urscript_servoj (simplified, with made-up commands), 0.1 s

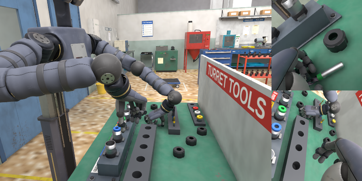R joints 50 71 -47 99 108 -74 -55, 478 -327 230, 0 0 -100, 26 96 0, 52, tips 15 13 125, 23 80 125, 6 80 126, -10 41 66, -21 39 59. L joints 62 4 -88 40 92 -99 -138, 491 90 -5, 0 8 -100, 100 6 0, 14, tips 17 -26 106, 17 -68 107, 6 -44 75, -10 -40 66, -22 -39 59. Torso joints 812. Base. Camera 646 -811 494, -27 92 -29, 96 27 -4
right: servoj([0.8735, 1.2333, -0.8183, 1.7203, 1.8900, -1.2914, -0.9582])
right: rq_move(118)
right: set_thumb([0.015, 0.013, 0.125])
right: set_index([0.023, 0.080, 0.125])
right: set_middle([0.006, 0.080, 0.126])
right: set_ring([-0.010, 0.041, 0.066])
right: set_little([-0.021, 0.039, 0.059])
left: servoj([1.0804, 0.0773, -1.5383, 0.7048, 1.6136, -1.7355, -2.4117])
left: rq_move(217)
left: set_thumb([0.017, -0.026, 0.106])
left: set_index([0.017, -0.068, 0.107])
left: set_middle([0.006, -0.044, 0.075])
left: set_ring([-0.010, -0.040, 0.066])
left: set_little([-0.022, -0.039, 0.059])
set_torso([0.812])
set_base([0.000, 0.000, 0.0000])

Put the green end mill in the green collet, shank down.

right: set_thumb([0.015, 0.014, 0.125])
left: servoj([1.0793, 0.0780, -1.5386, 0.7042, 1.6132, -1.7343, -2.4131])
left: rq_move(235)
left: set_thumb([0.017, -0.031, 0.106])
left: set_index([0.017, -0.064, 0.107])
left: set_middle([0.005, -0.044, 0.074])
left: set_ring([-0.010, -0.040, 0.065])
left: set_little([-0.021, -0.040, 0.060])
set_base([0.000, 0.000, -0.0003])
